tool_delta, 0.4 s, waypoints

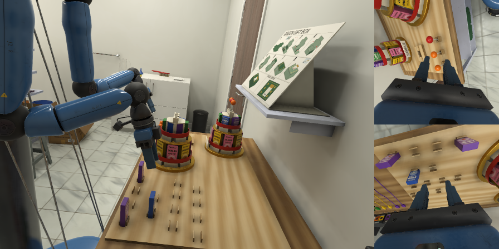R -73 372 673, 27 96 -1, 3 0 100, 43. L -163 371 1219, 52 81 -27, -68 58 45, 36. Base. Camera 523, 4 33 94, 99 -11 0

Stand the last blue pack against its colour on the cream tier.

R505414540500499499500 L500500500500500500500 B500500500
